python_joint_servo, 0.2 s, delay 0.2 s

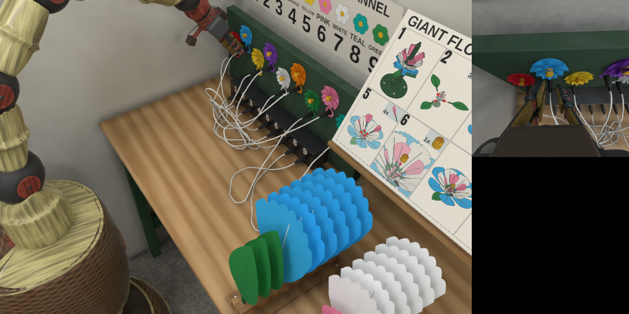R joints -23 9 33 77 -23 28 35, 747 250 183, 58 5 -81, 8 -100 0, 24. Torso joints 67. Camera 179 -831 919, 32 63 -71, 88 -48 -4
arm.servo_j([-0.403, 0.165, 0.571, 1.344, -0.403, 0.491, 0.619])
arm.gripper.move(0.024)
torso.move(0.067)

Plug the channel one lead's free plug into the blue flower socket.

arm.servo_j([-0.410, 0.126, 0.571, 1.372, -0.401, 0.506, 0.621])
